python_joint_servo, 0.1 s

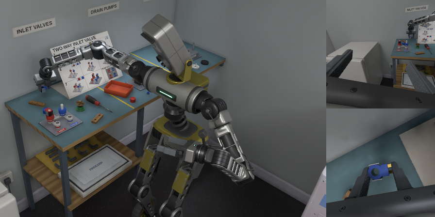R joints 45 95 -64 67 -105 70 84, 262 -757 48, -11 -41 -91, -97 25 1, 43. L joints 17 48 19 115 -55 75 -59, 388 228 304, 28 -96 -7, -91 -25 -34, 110. Torso joints 424. Base. Camera 1215 811 1154, -66 -49 -57, -64 76 8
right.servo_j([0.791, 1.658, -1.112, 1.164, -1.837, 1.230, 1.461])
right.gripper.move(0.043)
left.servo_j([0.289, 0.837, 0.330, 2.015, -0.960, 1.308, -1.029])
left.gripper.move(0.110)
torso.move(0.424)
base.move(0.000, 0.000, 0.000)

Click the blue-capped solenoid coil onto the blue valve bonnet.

right.servo_j([0.807, 1.761, -1.096, 1.337, -1.746, 1.234, 1.269])
right.gripper.move(0.030)
